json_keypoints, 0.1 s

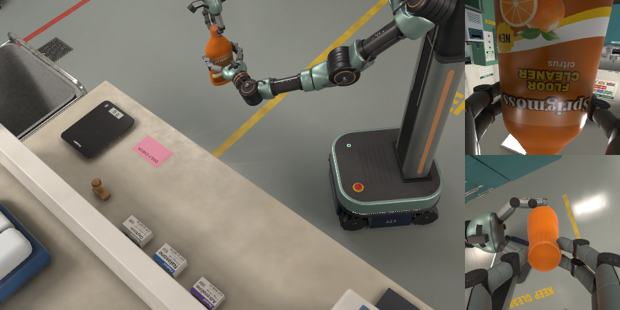R 677 -55 208, 1 -1 -100, 43 -90 2, 30, tips 0 -24 145, 12 25 146, -12 23 146. L 675 -55 99, 43 -90 0, 90 43 -1, 90, tips 0 57 146, 12 -49 147, -12 -50 147. Camera 562 1378 1378, 5 -60 -80, -99 4 -10
{"right": {"points": [676.0, -53.4, 327.8, 666.0, -32.4, 207.4, 687.6, -77.9, 208.2], "thumb": [0.0, -23.6, 144.7], "index": [11.5, 24.6, 146.3], "middle": [-11.5, 23.1, 146.1]}, "left": {"points": [623.6, 53.5, 99.2, 724.4, -31.7, 98.7, 625.1, -78.5, 99.5], "thumb": [0.0, 57.4, 146.0], "index": [11.5, -49.4, 146.6], "middle": [-11.5, -49.6, 146.8]}}

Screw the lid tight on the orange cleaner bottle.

{"right": {"points": [675.6, -52.1, 328.7, 676.9, -36.6, 208.4, 676.9, -71.7, 209.0], "thumb": [0.0, -3.6, 137.3], "index": [11.5, 8.0, 141.1], "middle": [-11.5, 7.9, 141.6]}, "left": {"points": [623.3, 53.6, 101.0, 717.6, -34.6, 100.8, 631.6, -75.2, 101.5], "thumb": [0.0, 31.8, 145.5], "index": [11.5, -30.1, 145.6], "middle": [-11.5, -29.5, 145.8]}}
